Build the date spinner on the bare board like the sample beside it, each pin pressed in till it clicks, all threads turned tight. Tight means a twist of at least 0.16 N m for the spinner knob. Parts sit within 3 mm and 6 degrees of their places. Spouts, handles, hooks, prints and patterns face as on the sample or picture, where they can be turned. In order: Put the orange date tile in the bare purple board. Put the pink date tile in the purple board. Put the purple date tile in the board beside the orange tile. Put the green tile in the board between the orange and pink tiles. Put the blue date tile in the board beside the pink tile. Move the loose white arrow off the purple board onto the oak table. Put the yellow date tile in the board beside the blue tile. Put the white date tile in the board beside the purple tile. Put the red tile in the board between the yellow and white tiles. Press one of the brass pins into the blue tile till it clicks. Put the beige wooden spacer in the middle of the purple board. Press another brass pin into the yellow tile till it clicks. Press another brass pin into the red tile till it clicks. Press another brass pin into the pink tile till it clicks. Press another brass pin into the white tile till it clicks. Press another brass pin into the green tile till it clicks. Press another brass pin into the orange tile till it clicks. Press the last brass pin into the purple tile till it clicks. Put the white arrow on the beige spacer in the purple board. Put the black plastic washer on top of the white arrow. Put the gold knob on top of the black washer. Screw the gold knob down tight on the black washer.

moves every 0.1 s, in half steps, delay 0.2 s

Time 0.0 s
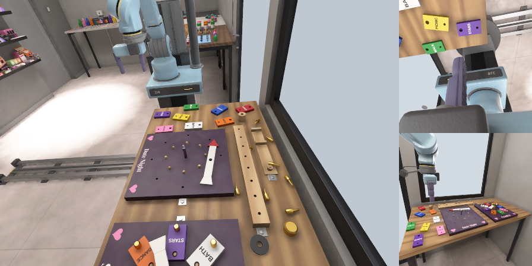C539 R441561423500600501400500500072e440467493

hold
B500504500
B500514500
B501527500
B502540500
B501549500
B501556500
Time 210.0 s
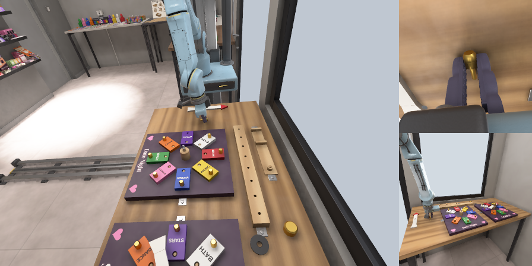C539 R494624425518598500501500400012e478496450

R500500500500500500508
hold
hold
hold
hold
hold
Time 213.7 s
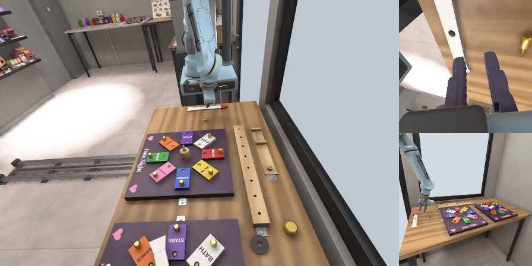C539 R498608439488593534504534406020e492487457

R486498499500494537500e529514486
R486496492496492537500e527516487
R488496486491492537500e528516489
R490494483488492536500e528516489
R492492477485492534500e528516489
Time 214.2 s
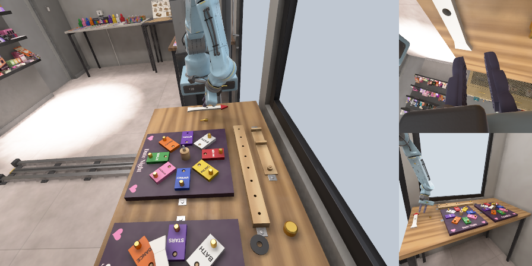C539 R494608439455583533497536407020e499491453

R496492472483492530500e527514491
R500492472481492527500e526514492
R502492471479492523500e522514494
R503492473480492521500e520512495
R505494476482492517500e519510496
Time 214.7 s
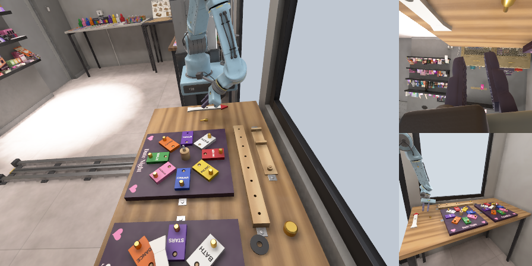C539 R493606432431570517496519402020e506496450

R506494478485492513500e516508496
R506494483485494511500e514508497
R506496487488496507500e511506499
R504498491491498505500e506504499
R502498495
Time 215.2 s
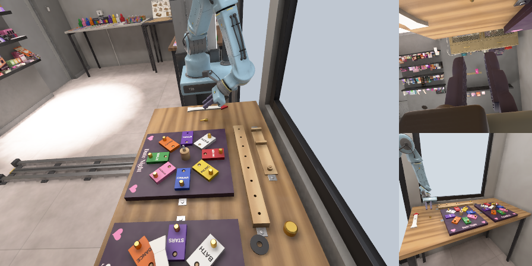C539 R494604426421561501500503400020e511498449

hold
hold
R500512500500498500504
R498524501
R498542501501500502500
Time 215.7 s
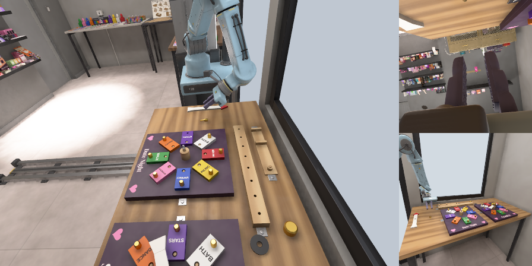C539 R495605425420560499502500400021e512499449

R500552500
R502546499
R500530500
R498514501
hold
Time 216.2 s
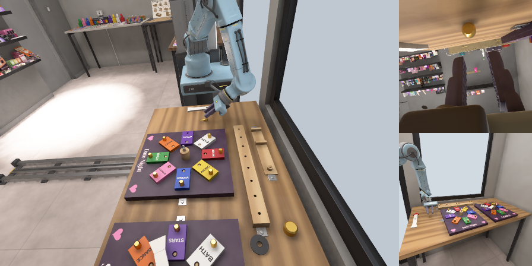C539 R495615425420560499502501400024e514507443

R500500500
hold
R500502500
R500512500
R502522499
R503528498
R501526497
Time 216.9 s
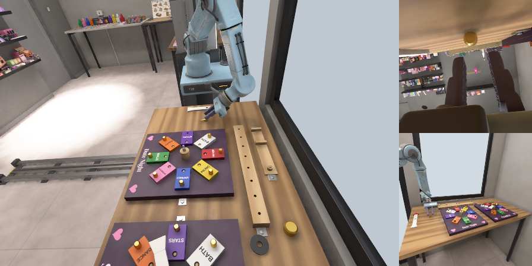C539 R495618425420560499502500400024e515510442

R499516498
hold
hold
R502500499500500500482
hold
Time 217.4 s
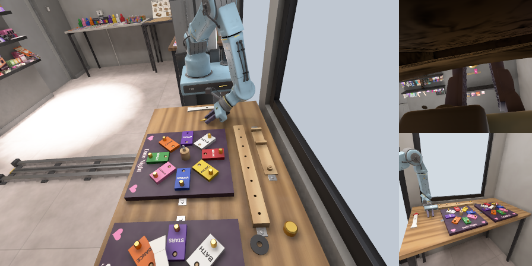C539 R495623425420560499502501400024e516514440

hold
hold
hold
hold
hold
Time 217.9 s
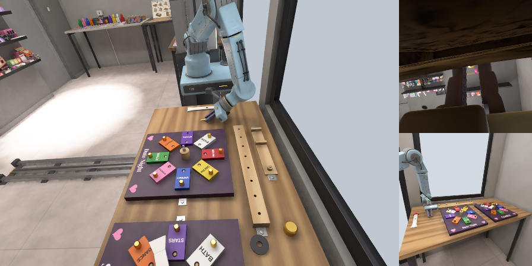C539 R495623425420560499502500400013e516514440

hold
R500484500
R499466498501502497500
R494444494500504488500e458444524
R488436486499508478500e436428534
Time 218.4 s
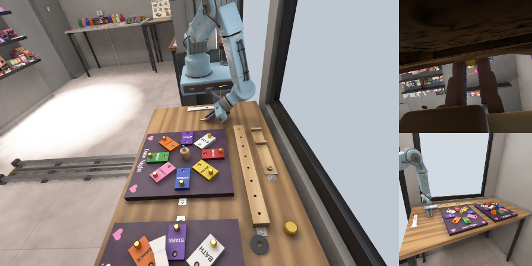C539 R495621425420560499502501400012e516513440

R483452478498514460500e414428535
R480476468496518445500e392446529
R474486462495520438500e376458524
R475492464492520438500e375474523
R478498462490520441500e377488522
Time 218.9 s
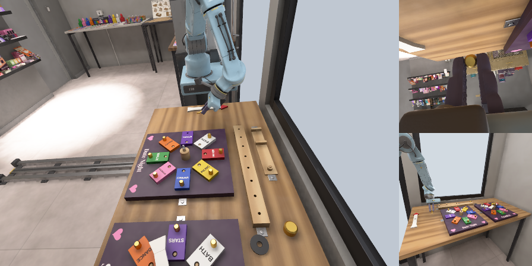C539 R492609420440580505492500400012e497496448

R478500462490520441500e377502522
R477496460485520437500e378508528
R474494455479522431500e376514533
R471494450476524429500e367532534
R470496448474524430500e357554535
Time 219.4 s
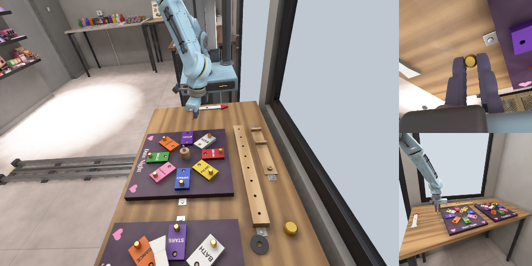C539 R486607410494600502473500404012e464494455

R470498448471524433500e349578537
R475504459476520449500e375580532
R484514477486512471500
R496514489494506485500
hold
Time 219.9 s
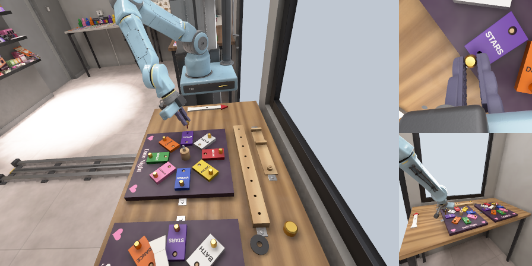C539 R478607396550582473453500412012e425511465

hold
hold
R500506500
R500512500503500501500
R500518500
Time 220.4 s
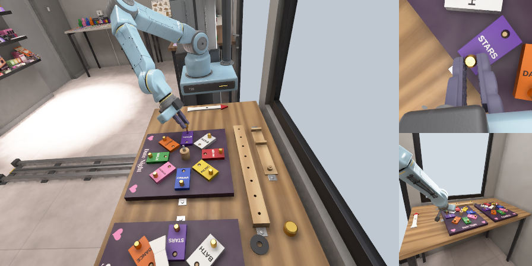C539 R477608395553580471451501413012e423513466

R502520499502500499500
R500522500
R498524501
R498526501
R498524501
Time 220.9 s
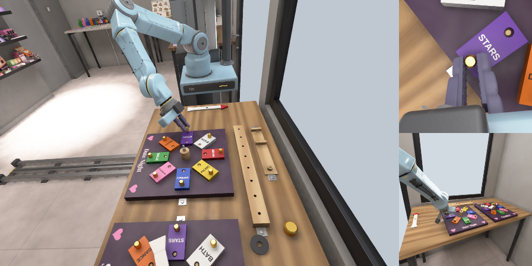C539 R478612395553580472451502413012e423516464

hold
R500520500
hold
hold
R500508500
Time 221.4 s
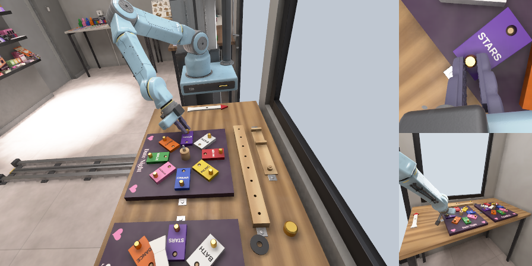C539 R478615395554579471451501413012e422519463

R500502500503500501510
R500502500503500501508
hold
hold
hold
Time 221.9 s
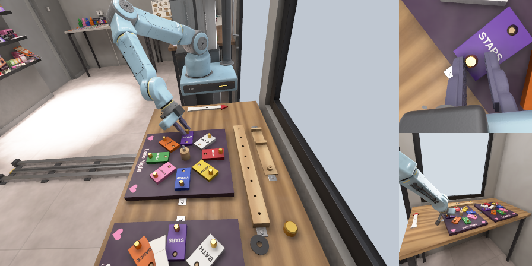C539 R478615395553580472451502413020e422519463

hold
R499482503
R501468506502504503500
R501470518510524513500
R501480530517546522500
R497488536522554527500
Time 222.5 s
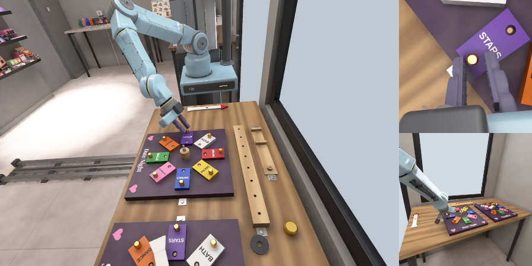C539 R477611396552581472450502413020e424515464

R496498537525554525500
R496504534525552520500e628444483
R497504539527556519514e618460486
R498504545536562519500e614474486
R499506551543568515500e607488483
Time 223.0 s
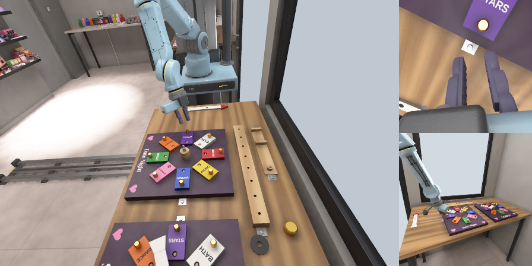C539 R477609405520594474416503446020e456491461

R500508557549576509500e583500480
R504506564556584501500
R506506568558588493500
R511506568556588485500
R515504567553590472500
